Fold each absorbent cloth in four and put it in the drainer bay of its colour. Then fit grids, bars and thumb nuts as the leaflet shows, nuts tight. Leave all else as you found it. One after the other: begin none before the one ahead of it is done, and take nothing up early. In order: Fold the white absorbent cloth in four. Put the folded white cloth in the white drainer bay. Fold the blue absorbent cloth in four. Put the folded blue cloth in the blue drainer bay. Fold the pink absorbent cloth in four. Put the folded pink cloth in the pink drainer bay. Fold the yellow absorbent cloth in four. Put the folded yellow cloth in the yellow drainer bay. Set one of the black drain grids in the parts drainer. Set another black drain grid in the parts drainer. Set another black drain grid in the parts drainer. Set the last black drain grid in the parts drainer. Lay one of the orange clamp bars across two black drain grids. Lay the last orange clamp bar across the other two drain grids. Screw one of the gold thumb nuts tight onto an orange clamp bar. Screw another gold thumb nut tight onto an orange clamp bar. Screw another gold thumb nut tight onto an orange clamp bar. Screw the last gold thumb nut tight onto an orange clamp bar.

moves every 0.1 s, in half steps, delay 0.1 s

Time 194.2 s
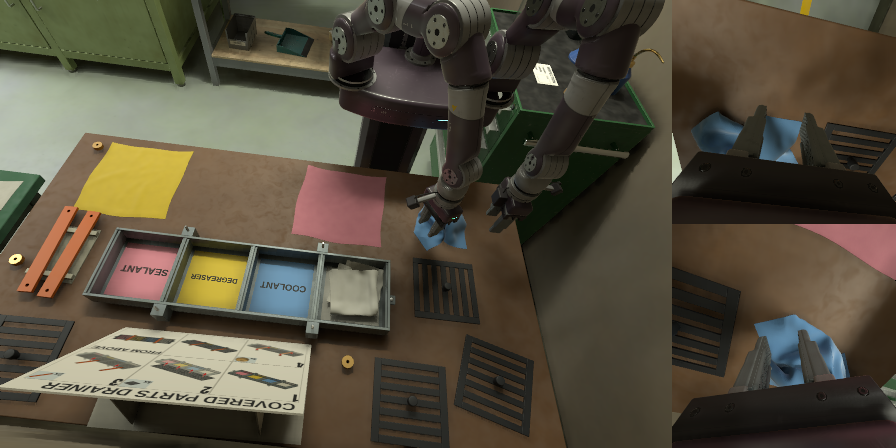C557 R580694370500600501454499589035e560576401 L622684371500600500490500400043e620561396

R511528489
R507526493
R506526495500500498500
R502522498
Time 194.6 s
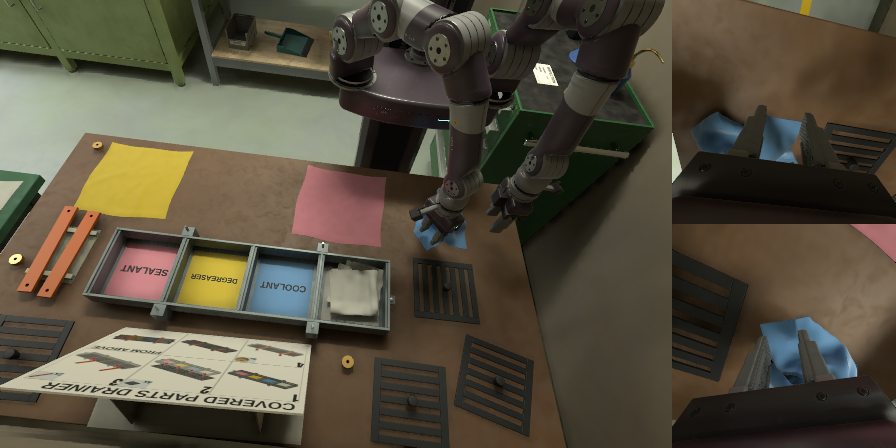C557 R582700368500600500451500587035e562582398 L622684371500600500490500400043e620561396

R498518500
R498514502
R498510502
R500504502
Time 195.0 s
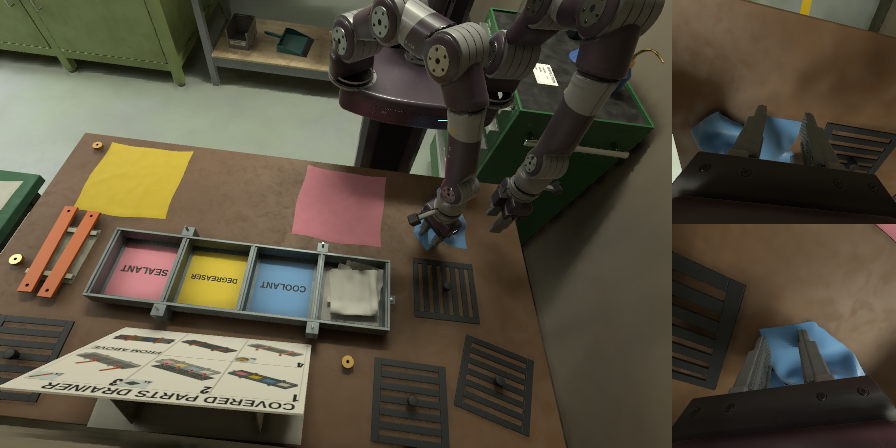C557 R582703368500600500451500587035e562585397 L622684371500600500490500400043e620561396

hold
R498500502
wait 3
R498502502500500500492
hold
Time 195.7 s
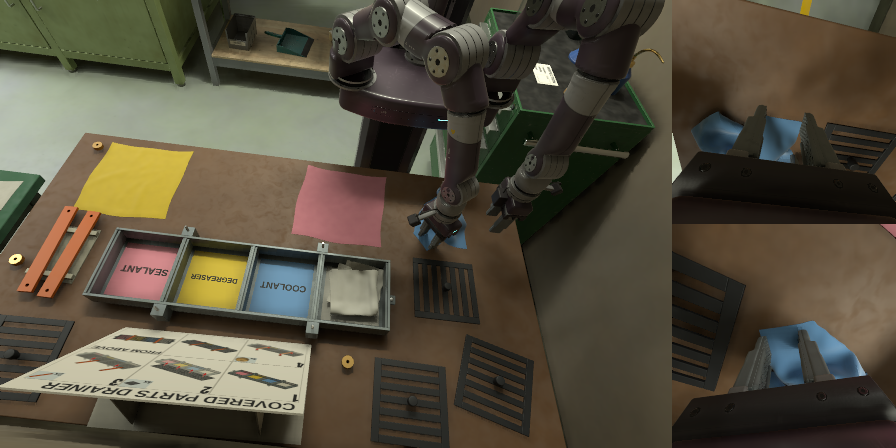C557 R582704368500600500451500587027e562585397 L622684371500600500490500400043e620561396

hold
hold
R498502502500500500493
hold
hold
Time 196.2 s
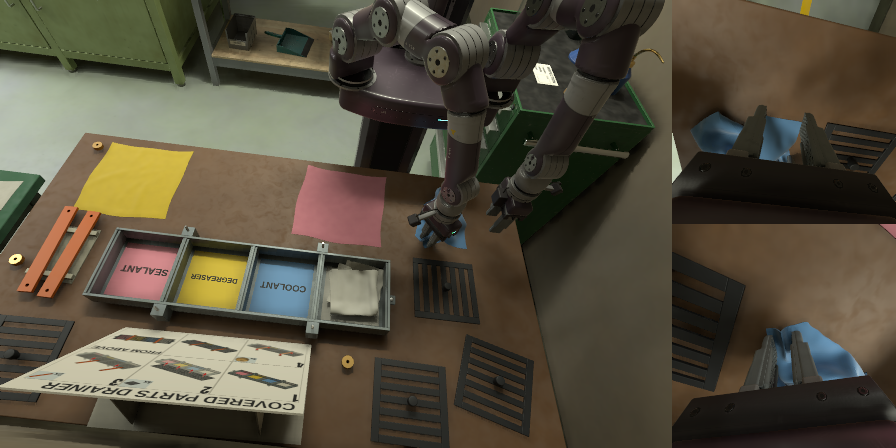C557 R582704368500600501451499587021e563586397 L622684371500600500490500400043e620561396

R498502502498500500492
hold
hold
hold
